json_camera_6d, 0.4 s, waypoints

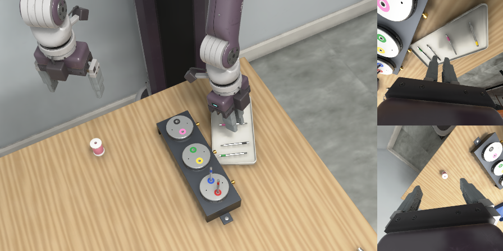R -240 -82 977, 4 54 84, 98 13 -13, 94. L 109 -8 1086, 21 64 74, 62 -67 41, 16. Camera 983, -4 -54 -84
{"right": {"position": [-0.240, -0.082, 0.977], "rotation": [0.184, -0.833, 0.522, 0.982, 0.132, -0.135], "gripper": 0.094}, "left": {"position": [0.109, -0.008, 1.086], "rotation": [-0.756, -0.376, 0.536, 0.621, -0.671, 0.406], "gripper": 0.016}}

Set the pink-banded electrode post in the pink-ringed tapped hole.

{"right": {"position": [-0.239, -0.082, 0.976], "rotation": [0.184, -0.833, 0.522, 0.982, 0.132, -0.135], "gripper": 0.094}, "left": {"position": [0.112, -0.019, 1.124], "rotation": [-0.905, 0.175, 0.388, 0.059, -0.851, 0.522], "gripper": 0.016}}
